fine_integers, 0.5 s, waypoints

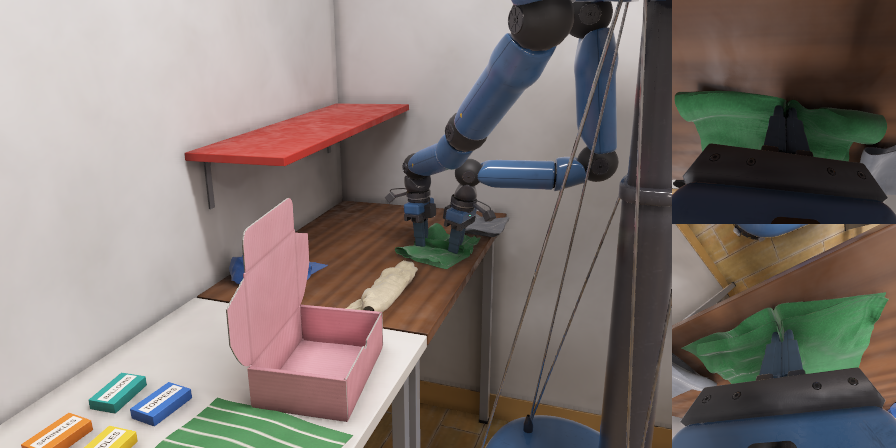R 372 -135 16, 18 -2 -98, 11 99 0, 4. L 480 -151 15, -6 0 -100, -11 -99 0, 6. Base. Camera -228 1458 642, 50 -81 -31, -86 -51 -5
37221,-13518,1620,1572,29586,-123,385,47968,-15114,1476,-31345,1694,1013,569,0,0,0

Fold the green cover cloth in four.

37331,-13624,1594,1573,29584,-118,591,48091,-15223,1345,-31314,1681,1071,686,-4,-4,0
